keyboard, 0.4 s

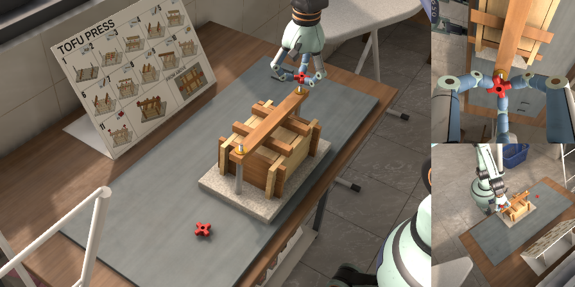R 199 657 935, 3 100 -3, -62 4 78, 26, tips 0 -23 132, 18 10 132, -18 9 132. Base. Camera 848, 1 68 74, 100 -1 0

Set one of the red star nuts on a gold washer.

> f8 x15
